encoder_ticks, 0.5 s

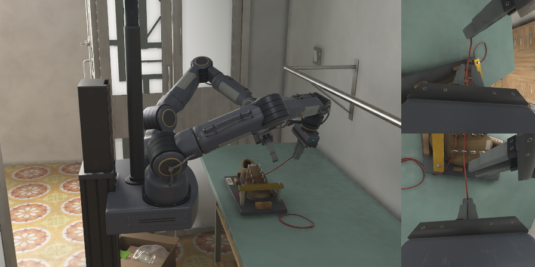R joints -5 67 40 52 -35 83 -153, 567 39 957, -20 27 -94, -16 94 30, 1. L joints 38 49 58 110 -52 32 -149, 488 59 942, 24 -58 -78, -30 -81 51, 16. Torso joints 522. Base. Camera -24 -1472 1535, 14 94 -30, 99 -15 0
1994,2816,2499,2638,1647,2989,305,1,2479,2603,2712,3299,1459,2407,347,16,522,0,0,2048

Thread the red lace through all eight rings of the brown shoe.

1994,2817,2499,2635,1647,2990,303,0,2446,2617,2670,3298,1418,2364,367,16,522,0,0,2048
